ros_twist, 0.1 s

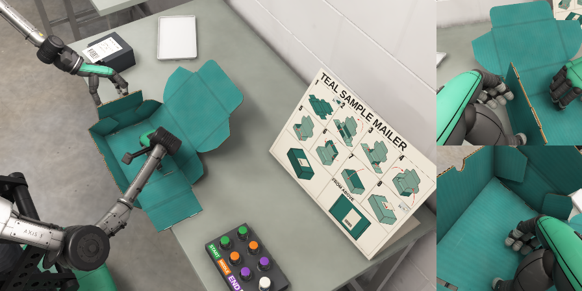R 481 -53 837, 2 1 -100, 2 100 1, 51, tips 15 14 124, 21 79 125, 4 80 125, -12 81 122, -27 83 109. L 448 122 943, 0 -56 -83, -100 -1 1, 52, tips 15 -13 124, 21 -80 125, 4 -80 126, -13 -81 121, -28 -82 109. Base. Camera 244 -849 1947, 30 53 -79, 86 -51 -1

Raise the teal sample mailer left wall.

right_twist: {linear: {x: 0.000, y: 0.000, z: 0.000}, angular: {x: 0.00, y: 0.00, z: 0.00}}
right_gripper: {position: 0.036}
right_thumb: {thumb_x: 0.000, thumb_y: 0.000, thumb_z: 0.000}
right_index: {index_x: 0.000, index_y: 0.000, index_z: 0.000}
right_middle: {middle_x: 0.000, middle_y: 0.000, middle_z: 0.000}
right_ring: {ring_x: 0.000, ring_y: 0.000, ring_z: 0.000}
right_little: {little_x: 0.000, little_y: 0.000, little_z: 0.000}
left_twist: {linear: {x: 0.006, y: -0.112, z: -0.030}, angular: {x: 0.31, y: 0.01, z: -0.08}}
left_gripper: {position: 0.052}
left_thumb: {thumb_x: 0.000, thumb_y: 0.000, thumb_z: 0.000}
left_index: {index_x: 0.000, index_y: 0.000, index_z: 0.000}
left_middle: {middle_x: 0.000, middle_y: 0.000, middle_z: 0.000}
left_ring: {ring_x: 0.000, ring_y: 0.000, ring_z: 0.000}
left_little: {little_x: 0.000, little_y: 0.000, little_z: 0.000}
cmd_vel: {linear: {x: 0.000, y: 0.000}, angular: {z: 0.00}}
